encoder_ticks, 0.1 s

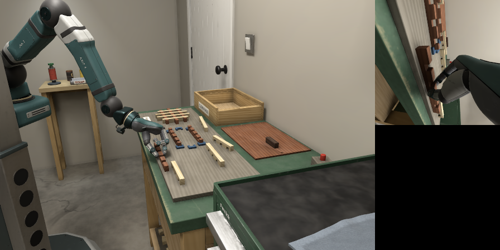R joints 90 46 111 -37 -50, 48 -630 33, -46 -50 -74, 62 -77 14, 3, tips 15 33 124, 16 58 126, 6 43 73. Torso joints 662. Base. Camera -796 -1056 465, 88 34 -34, 35 -94 -4
3067,2575,3306,1632,1478,3,15,33,124,16,58,126,6,43,73,662,0,0,2048

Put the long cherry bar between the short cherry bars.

3067,2572,3307,1635,1478,0,16,42,122,17,49,122,6,43,70,662,0,0,2048
